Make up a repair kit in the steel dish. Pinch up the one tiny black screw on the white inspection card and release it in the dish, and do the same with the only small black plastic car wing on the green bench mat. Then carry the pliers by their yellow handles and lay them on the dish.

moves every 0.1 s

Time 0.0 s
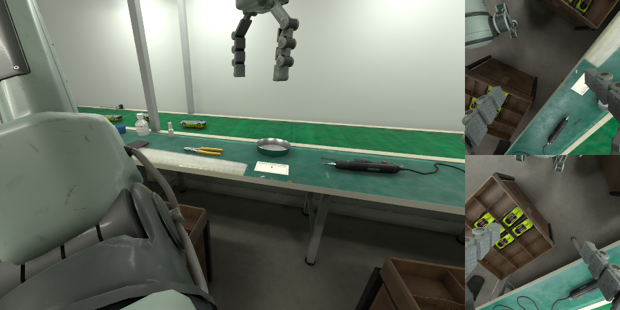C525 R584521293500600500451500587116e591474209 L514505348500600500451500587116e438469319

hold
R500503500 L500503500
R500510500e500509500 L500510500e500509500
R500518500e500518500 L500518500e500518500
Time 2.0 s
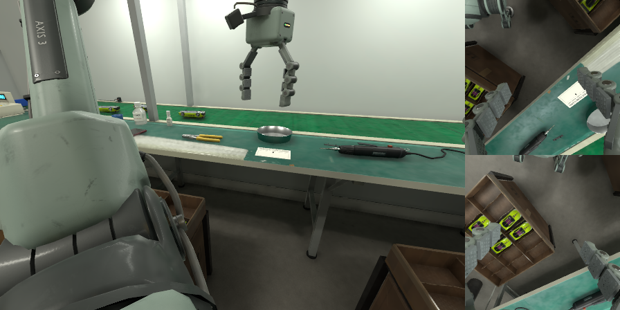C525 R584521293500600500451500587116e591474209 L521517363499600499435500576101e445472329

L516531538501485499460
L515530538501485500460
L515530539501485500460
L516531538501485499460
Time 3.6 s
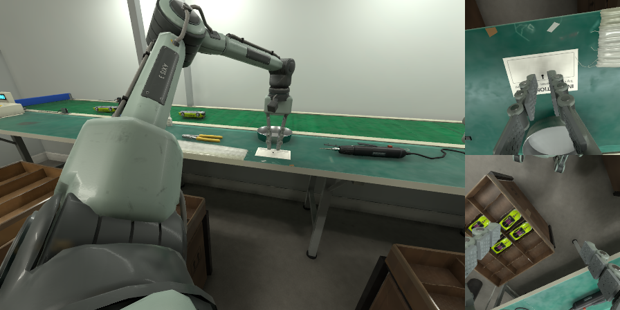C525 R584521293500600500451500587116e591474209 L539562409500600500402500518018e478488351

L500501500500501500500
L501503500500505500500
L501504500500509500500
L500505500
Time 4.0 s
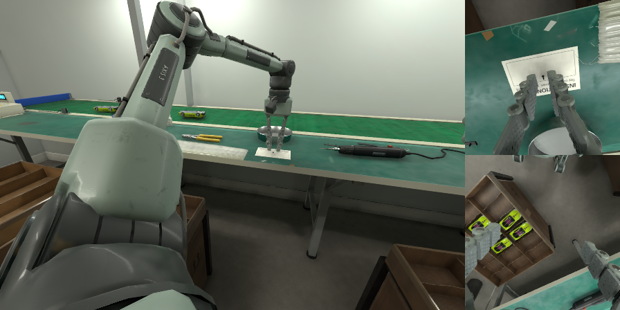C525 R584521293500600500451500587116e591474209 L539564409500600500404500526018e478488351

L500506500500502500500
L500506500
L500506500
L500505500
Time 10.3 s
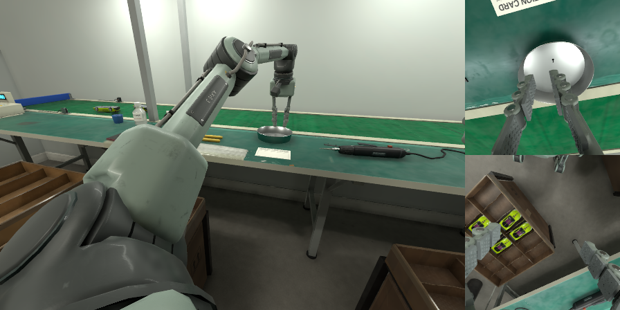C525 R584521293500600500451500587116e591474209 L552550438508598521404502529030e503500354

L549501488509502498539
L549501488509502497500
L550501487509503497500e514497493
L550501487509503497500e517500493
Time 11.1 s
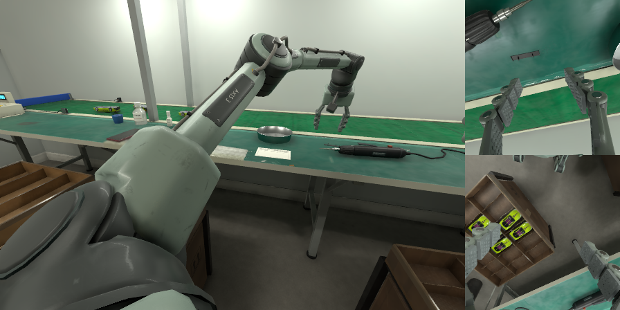C525 R584521293500600500451500587116e591474209 L595553427517588545407500536069e517501348

L519525495505502498500
L506521499503501498500
L500512500
hold
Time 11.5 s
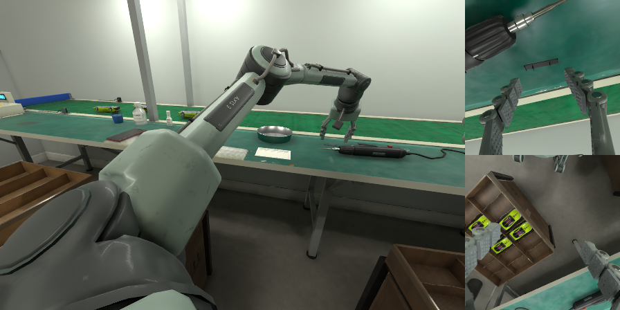C525 R584521293500600500451500587116e591474209 L600562426520585549407500537069e517505350

L499500500
hold
hold
hold
L500504500
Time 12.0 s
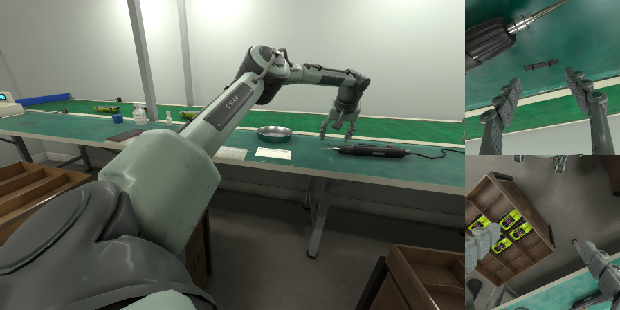C525 R584521293500600500451500587116e591474209 L600562426520585549407500537069e517504350

L499508500
L499510500
L500508500
L500506499
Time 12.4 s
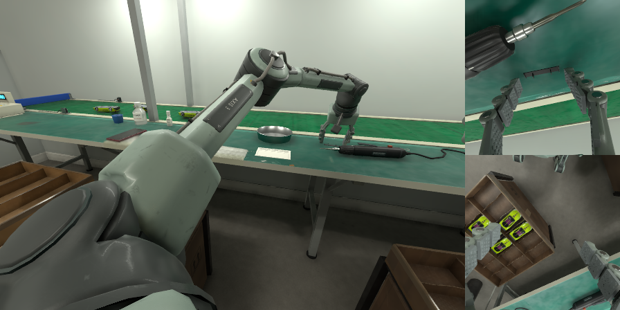C525 R584521293500600500451500587116e591474209 L600565426520585549407500537069e516506350

L500503500
L500501500
hold
L500500500500501500476
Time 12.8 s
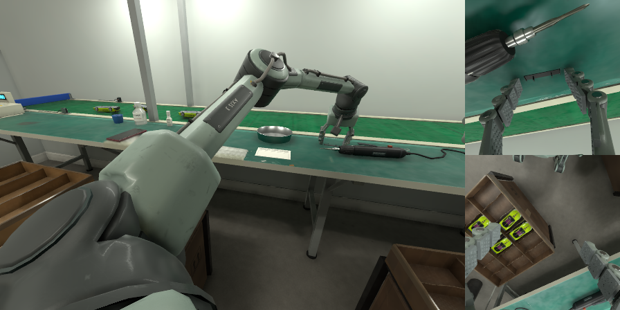C525 R584521293500600500451500587116e591474209 L600566426520585549407500537069e516506350

hold
L500500500500500500500
hold
hold
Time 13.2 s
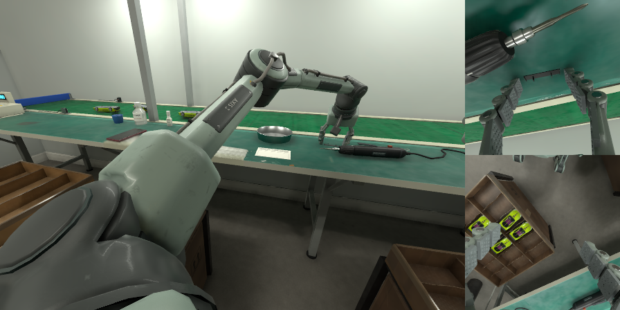C525 R584521293500600500451500587116e591474209 L600566426520585549407500538068e516506351

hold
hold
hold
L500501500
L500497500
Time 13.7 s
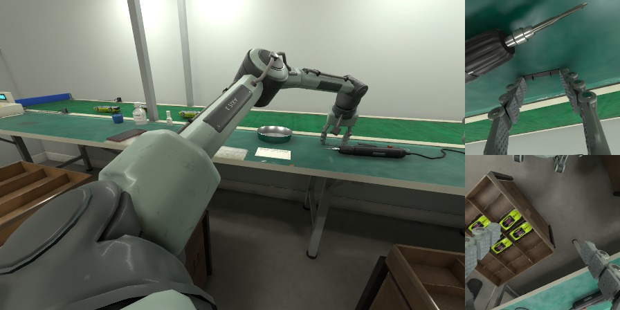C525 R584521293500600500451500587116e591474209 L600566426520585549407500538054e516506350

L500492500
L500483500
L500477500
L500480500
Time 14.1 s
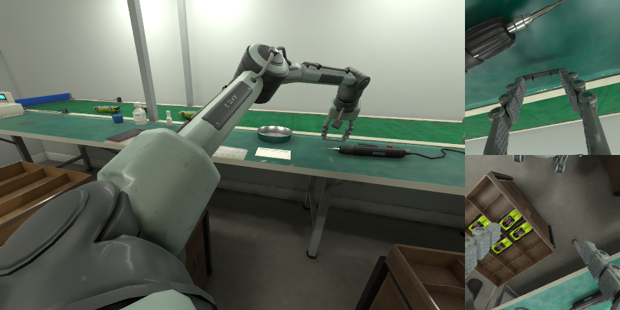C525 R584521293500600500451500587116e591474209 L600559426520585549407500538055e516503350

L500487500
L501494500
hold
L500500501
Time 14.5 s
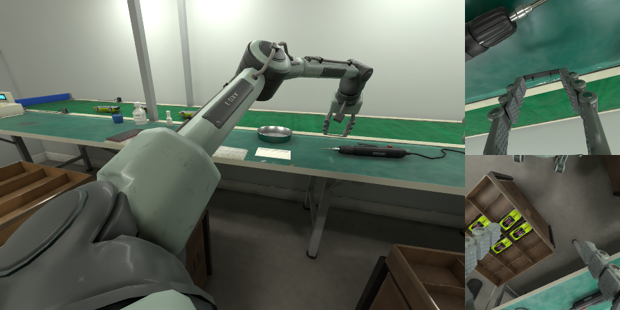C525 R584521293500600500451500587116e591474209 L600556426520585549407500538055e517503349

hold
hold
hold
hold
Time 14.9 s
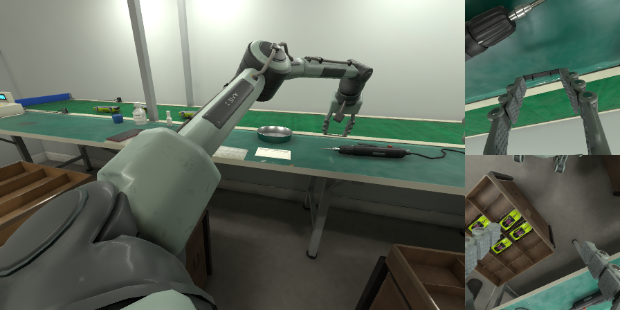C525 R584521293500600500451500587116e591474209 L600556426520585549407500538055e517503349

hold
hold
hold
hold
L490495504499500501500
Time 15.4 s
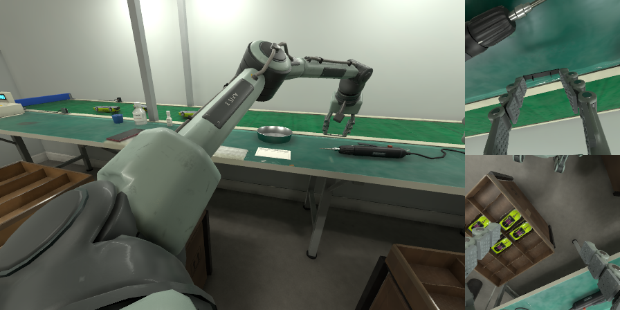C525 R584521293500600500451500587116e591474209 L599556426520585549407500538054e517503349

L479490508497500501500
L466489514496500501500
L457492518495500502500
L452496520494500502500
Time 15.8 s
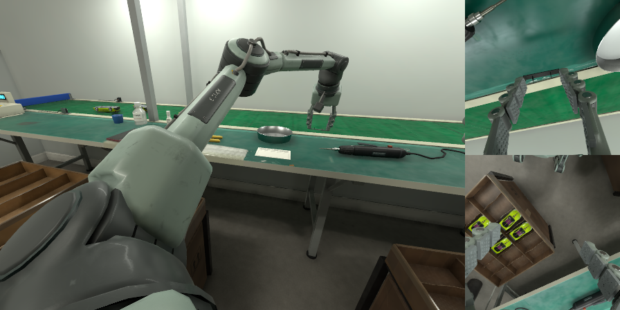C525 R584521293500600500451500587116e591474209 L583551433518588543407500538054e508501352

L450499521495500503500
L449501521495500503500
L450501521495499503500
L451501520495499502500
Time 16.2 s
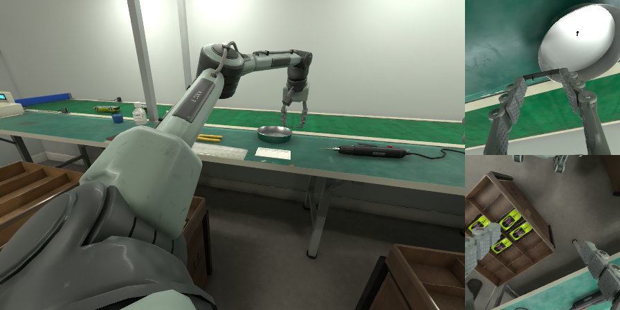C525 R584521293500600500451500587116e591474209 L563552441515592537407500537054e496503356

L455504519495500502500
L466509515496500502500
L480513510
L491509505
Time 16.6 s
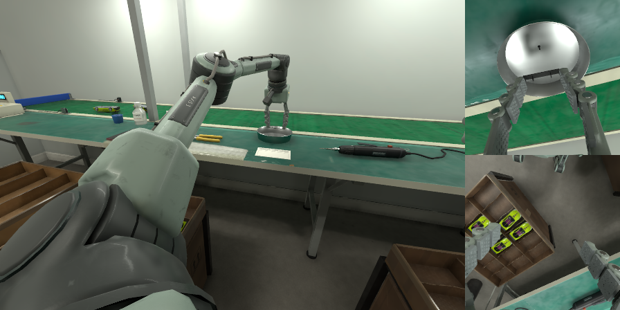C525 R584521293500600500451500587116e591474209 L547556448513594532407500537054e492506358

L497503502
hold
hold
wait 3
L501500500
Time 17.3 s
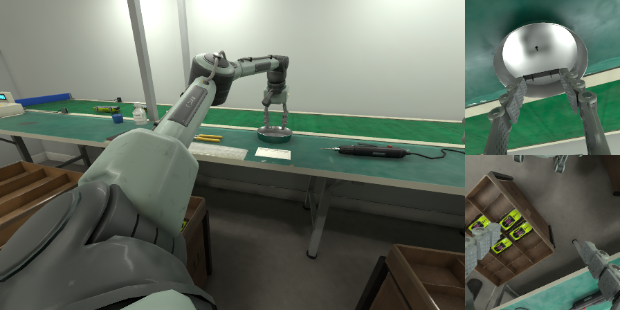C525 R584521293500600500451500587116e591474209 L547556448513594532407500537054e492507358

hold
hold
hold
L500506500
L500513501
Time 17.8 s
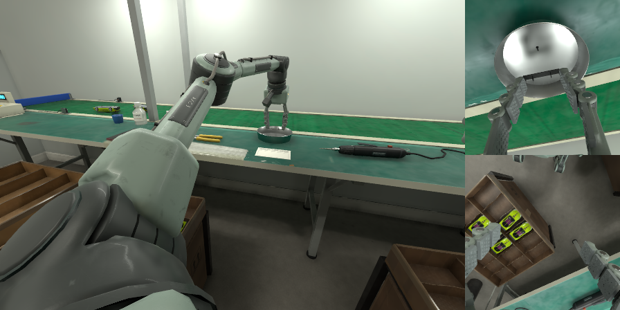C525 R584521293500600500451500587116e591474209 L548557448513594532407500537054e492507359

L501517502
L501517502
L500513501
L500507501500500500512
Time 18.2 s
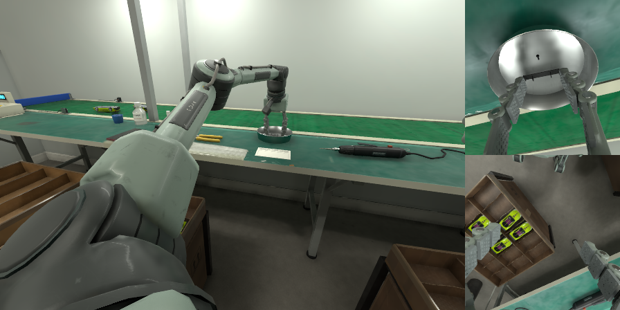C525 R584521293500600500451500587116e591474209 L548563449513594532407500537054e491510359

L500503500
hold
hold
hold
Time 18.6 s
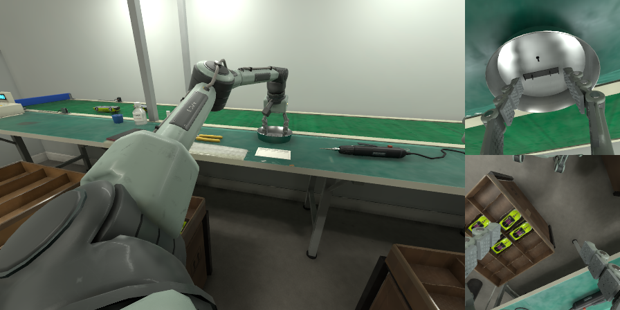C525 R584521293500600500451500587116e591474209 L548565449513594532407500537066e491510359

hold
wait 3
L499489499
L497477498500501501497
L490467496499505502500
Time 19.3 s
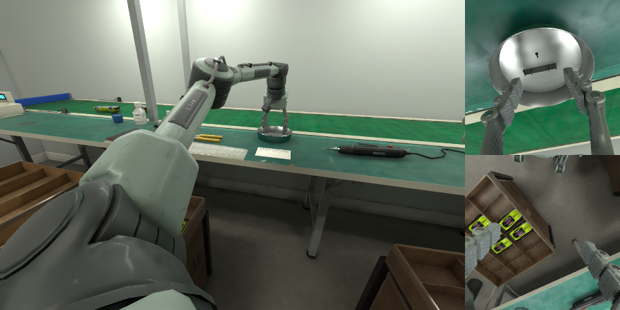C525 R584521293500600500451500587116e591474209 L547561448513594532407500538066e491508359

L480467494497510505500
L466479494495517509500
L455493495494523512500
L449501496493526513500
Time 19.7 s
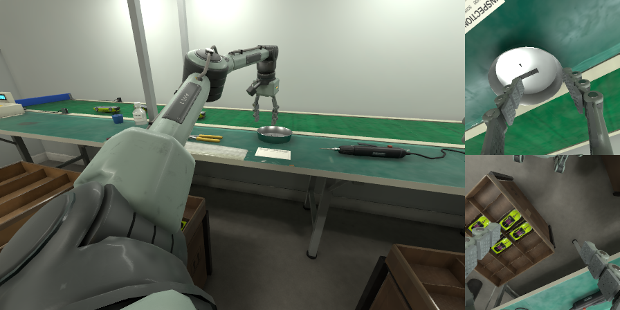C525 R584521293500600500451500587116e591474209 L533550446508597523420492560063e488505358

L449502496493527513500
L449502496493527514500
L449502495493526514500
L448501495493526514500
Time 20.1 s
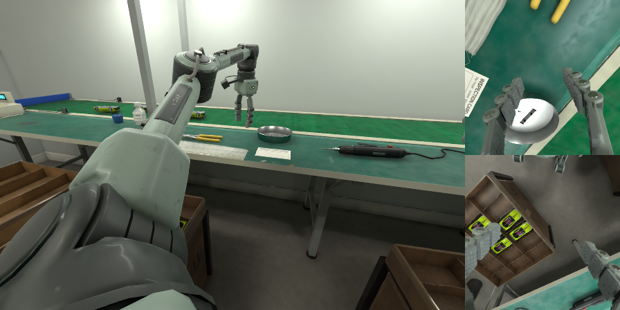C525 R584521293500600500451500587116e591474209 L511550444495599512453487588063e482506359

L448501496493527514500
L449501496494527514500
L450502496494526514500
L455509496493525513500
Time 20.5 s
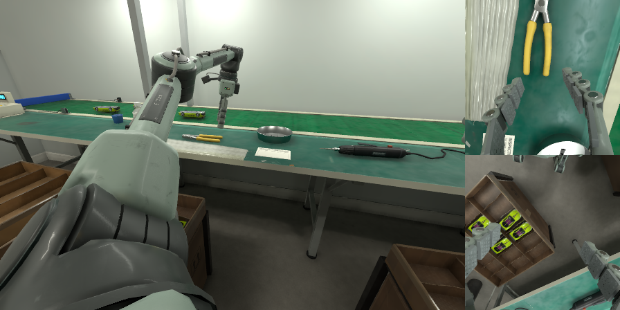C525 R584521293500600500451500587116e591474209 L488551442479597508495491599063e471506359

L463516497494523512500
L477520498496517510500
L491520499497511506500
L498513500498505503500
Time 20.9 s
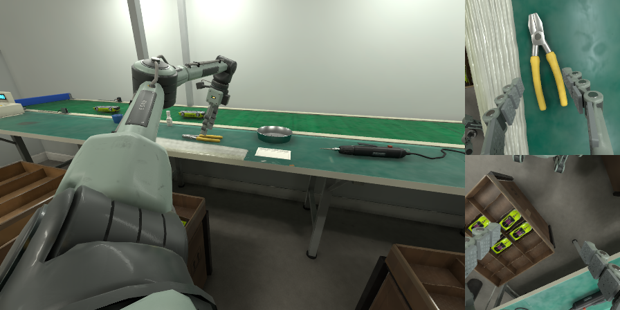C525 R584521293500600500451500587116e591474209 L477559441468594509523499597063e462509358

hold
L500500500500500500500
hold
hold
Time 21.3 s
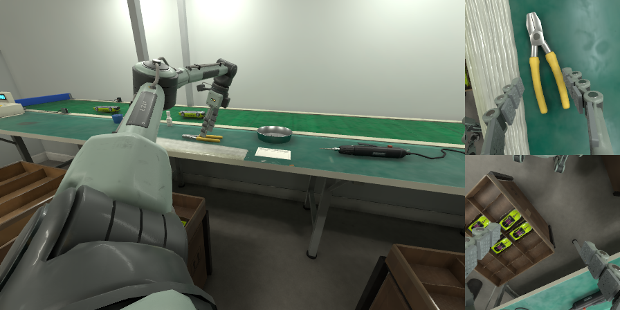C525 R584521293500600500451500587116e591474209 L477560441467594508525500597063e463510359

L499501502
L498503505
L498506505
L499508503
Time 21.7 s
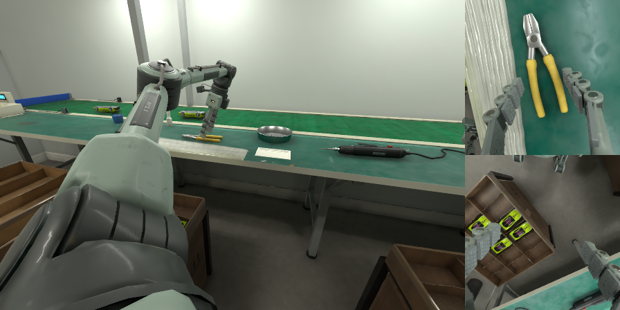C525 R584521293500600500451500587116e591474209 L476561442467594508524500597063e464510359

L499510502
L500512501
L500509500
L500504500
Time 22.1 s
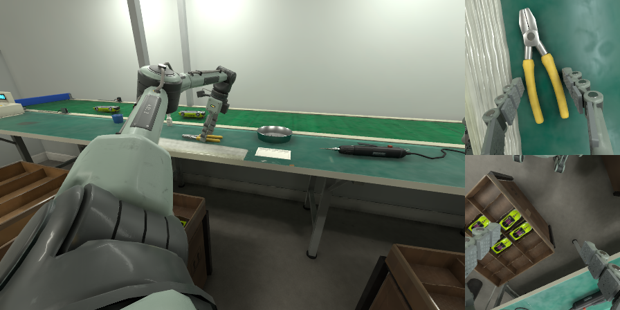C525 R584521293500600500451500587116e591474209 L476566443467594508524500597063e464512359

L500501500
hold
hold
L500500500500500500468
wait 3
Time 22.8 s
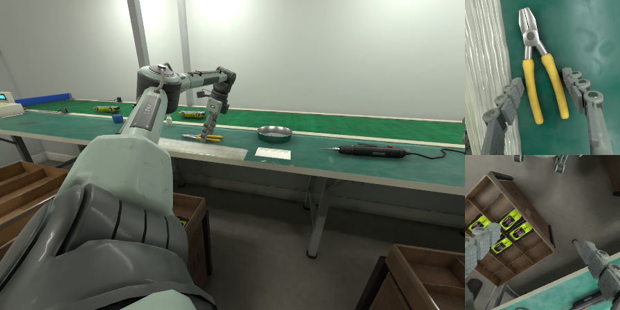C525 R584521293500600500451500587116e591474209 L476566443467594508524500597063e464512359

hold
hold
hold
hold
L500500500
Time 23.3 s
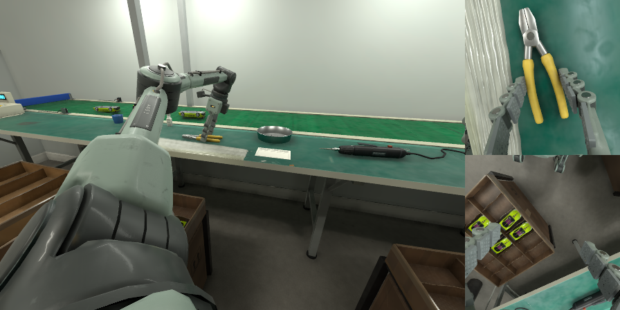C525 R584521293500600500451500587116e591474209 L476566443467594508525500597053e464512359

L500496500
L500491500
L500482500
L500477500
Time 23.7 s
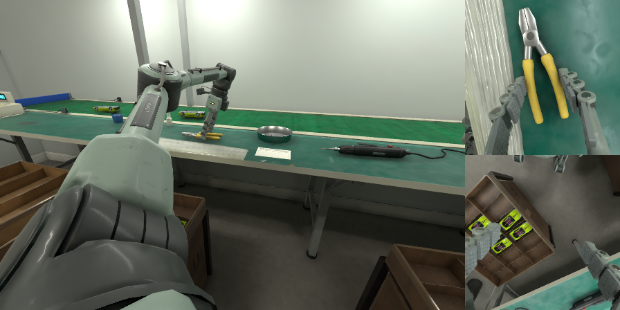C525 R584521293500600500451500587116e591474209 L476563443467594508524500597053e465511359

L501479499
L501485500
L500492500
hold
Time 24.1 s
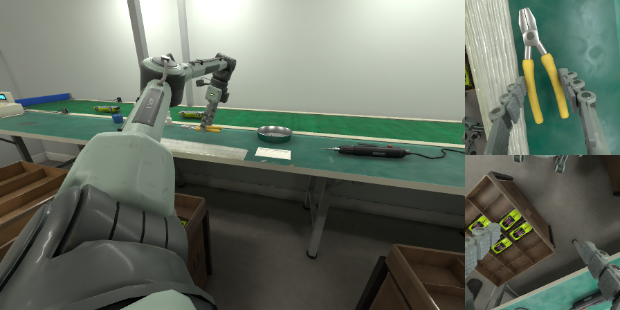C525 R584521293500600500451500587116e591474209 L476556443467594508524500597053e467508359

hold
L510497500500503500500
L521494500500507500500
L532491499500511501500
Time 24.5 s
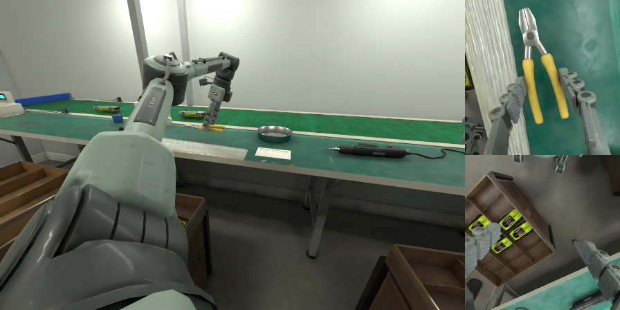C525 R584521293500600500451500587116e591474209 L479555443467594509528500596053e469507359

L539491499500514500500
L541494500500515500500
L538497500500516500500
L536499499501517499500
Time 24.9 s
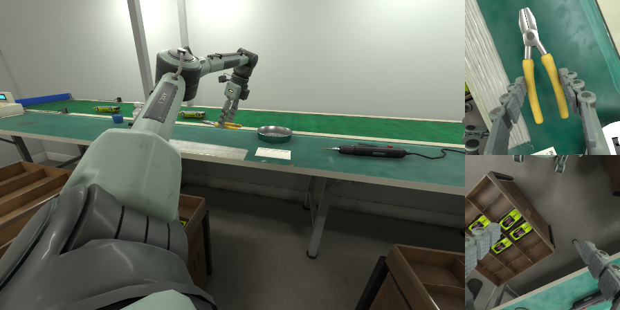C525 R584521293500600500451500587116e591474209 L498552443470594517550501586053e475505358

L536499499501518499500
L535499500500517500500
L535499500500517500500
L536499499500517499500
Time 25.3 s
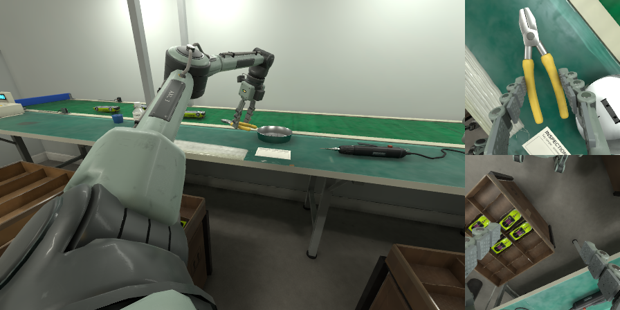C525 R584521293500600500451500587116e591474209 L512552443475594524569501572053e480503358

L536499499500517499500
L536499500500517500500
L536499500500517500500
L535499499501517500500
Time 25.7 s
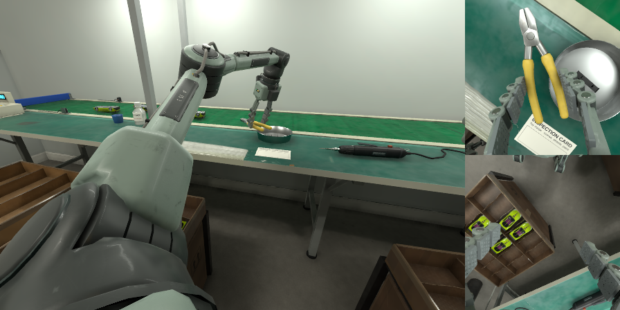C525 R584521293500600500451500587116e591474209 L530552443483594529588501548053e488503358

L535500499501517500500
L535501500500516500500
L533504500500514500500
L525508499501509499500
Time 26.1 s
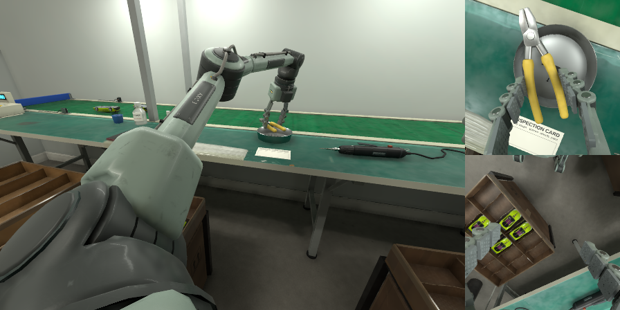C525 R584521293500600500451500587116e591474209 L544553442490594532596501528053e498505357

L516510499501504499500
L508507500
hold
L500499500500500500500
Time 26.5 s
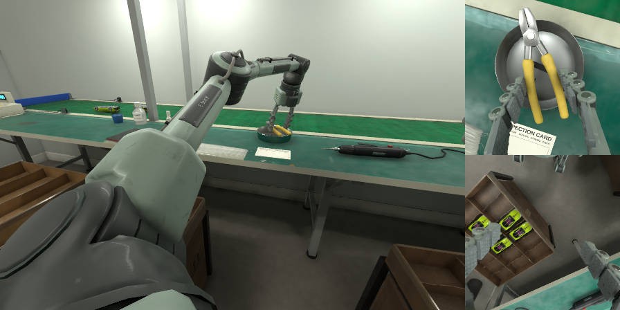C525 R584521293500600500451500587116e591474209 L550557442492594534598500522053e500506356

L500498500
hold
hold
L500501500
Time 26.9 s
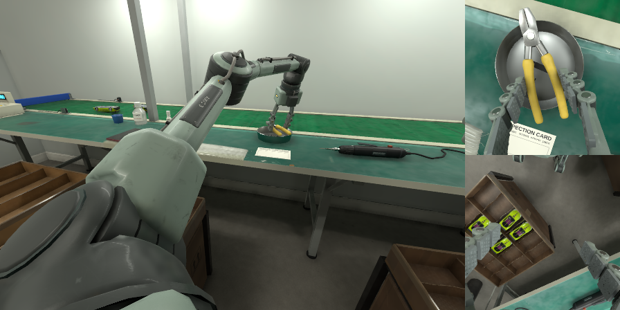C525 R584521293500600500451500587116e591474209 L550556442492594534598500522053e500506356

L500503500
L500504500
L500504500
L500504499
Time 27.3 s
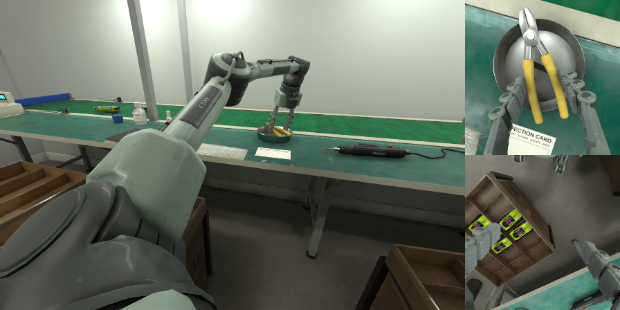C525 R584521293500600500451500587116e591474209 L550558442492594534598500522053e500507357

L500504499
L500500500500500500500
hold
hold
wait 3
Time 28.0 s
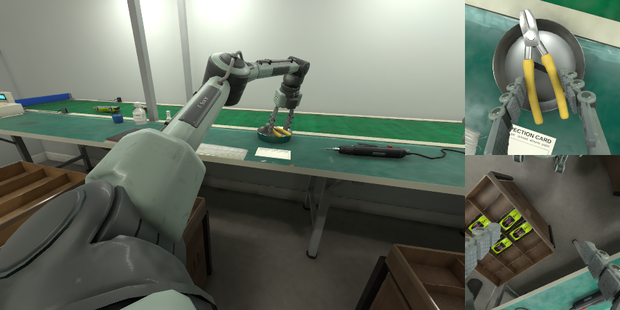C525 R584521293500600500451500587116e591474209 L550558443493594534598500522053e499507357

L500500500500500500517
L500500500499500500500
hold
hold
L500500499
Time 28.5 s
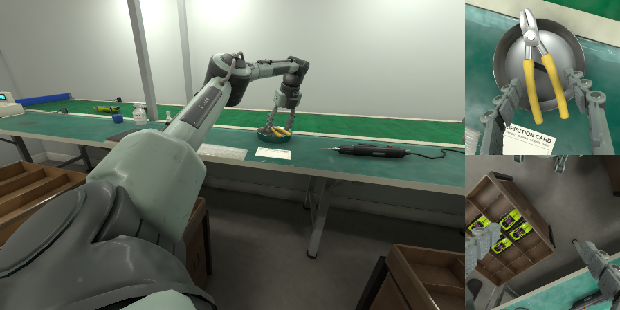C525 R584521293500600500451500587116e591474209 L550558443493594533597500522070e500507357

hold
hold
L499494500
L499484500
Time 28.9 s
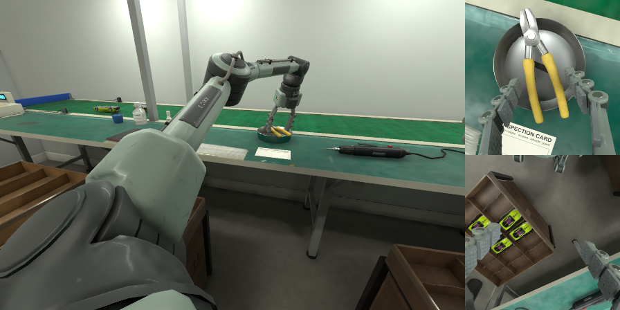C525 R584521293500600500451500587116e591474209 L550557442493594533598500522070e500506357

L498472496
L496463489
L492461481
L488465473
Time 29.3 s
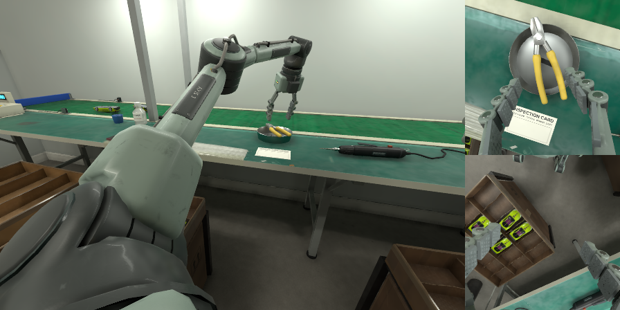C525 R584521293500600500451500587116e591474209 L548545439493594534598499522070e496499355

L488473474
L491481480
L495490488
hold
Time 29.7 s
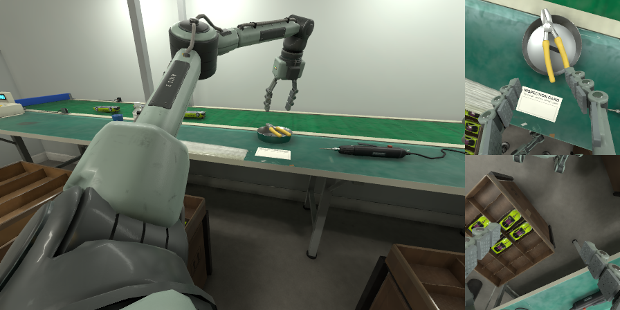C525 R584521293500600500451500587116e591474209 L544533429493594534598499522070e485494354

hold
hold
L500500500
hold
